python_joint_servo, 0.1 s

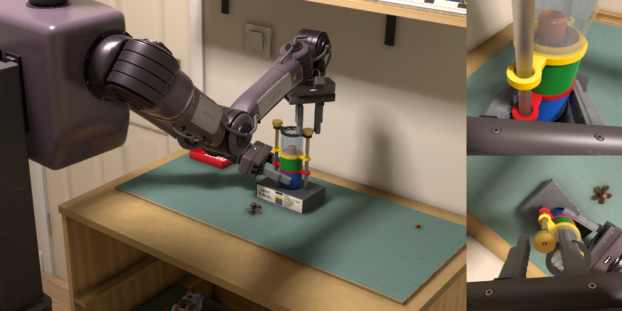R joints 49 -6 -5 60 -1 -109 -47, 659 -149 215, 0 0 -100, -82 58 0, 33. L joints 60 6 -110 36 16 31 -102, 656 -101 78, 36 -88 -31, -93 -37 0, 54. Torso joints 866. Base. Camera -756 -1175 910, 68 61 -40, 67 -74 0
right.servo_j([0.862, -0.099, -0.082, 1.039, -0.013, -1.902, -0.817])
right.gripper.move(0.033)
left.servo_j([1.041, 0.106, -1.924, 0.628, 0.284, 0.537, -1.784])
left.gripper.move(0.054)
torso.move(0.866)
base.move(0.000, 0.000, 0.000)

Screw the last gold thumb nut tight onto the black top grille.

right.servo_j([0.864, -0.114, -0.013, 1.035, -0.204, -1.907, -1.073])
left.servo_j([1.040, 0.105, -1.923, 0.624, 0.282, 0.539, -1.783])
left.gripper.move(0.045)
